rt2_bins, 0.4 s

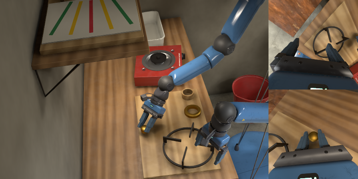R 713 -38 47, 63 33 -70, 47 -88 0, 33. L 532 256 147, 22 -8 -97, 38 -91 16, 94. Base. Camera 921 1078 1291, -12 -74 -66, -96 25 -10

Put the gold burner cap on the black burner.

0 100 69 155 128 128 108 198 128 128 128 128 128 128 0 128 128 128
